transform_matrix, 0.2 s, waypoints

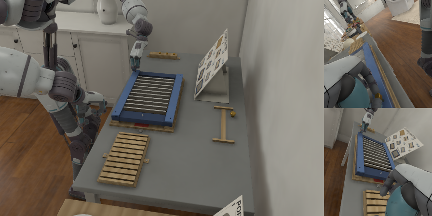R 337 -452 992, 0 0 -100, 47 88 0, 29, tips 24 24 134, 24 93 136, 9 55 93. L 352 196 870, 0 -7 -100, 1 100 -7, 1, tips 25 -42 132, 28 -71 135, 9 -56 78. Base. Camera 757 -1329 1736, -13 80 -59, 99 16 0
right matrix: -0.881 0.473 -0.003 0.337 0.473 0.881 -0.001 -0.452 0.002 -0.003 -1.000 0.992; gripper: 0.029; thumb: 0.024 0.024 0.134; index: 0.024 0.093 0.136; middle: 0.009 0.055 0.093
left matrix: -1.000 0.013 0.002 0.352 0.013 0.997 -0.071 0.196 -0.003 -0.071 -0.997 0.870; gripper: 0.001; thumb: 0.025 -0.042 0.132; index: 0.028 -0.071 0.135; middle: 0.009 -0.056 0.078
base: 0.000 0.000 0.000

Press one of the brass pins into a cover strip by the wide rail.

right matrix: -0.881 0.473 -0.003 0.337 0.473 0.881 -0.001 -0.452 0.002 -0.003 -1.000 0.991; gripper: 0.030; index: 0.025 0.094 0.135; middle: 0.009 0.054 0.092
left matrix: -1.000 0.013 0.002 0.352 0.013 0.997 -0.072 0.196 -0.003 -0.072 -0.997 0.866; gripper: 0.000; thumb: 0.026 -0.046 0.131; index: 0.028 -0.067 0.134
